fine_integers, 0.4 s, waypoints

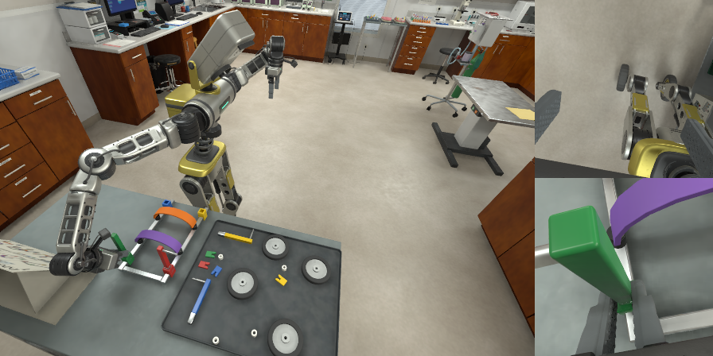R -69 -581 76, -1 64 -77, 100 0 -1, 15. L 268 241 388, 0 0 -100, 0 -100 0, 110. Base. Camera 512 -910 883, -16 72 -67, 97 25 5
-6861,-58099,7642,-18161,-18173,-6433,1480,26795,24116,38791,31403,27,5,11000,0,0,0

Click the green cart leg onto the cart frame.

-6836,-58168,7283,-18229,-18160,-6411,0,26795,24076,38753,31405,26,5,11000,47,-3,-1
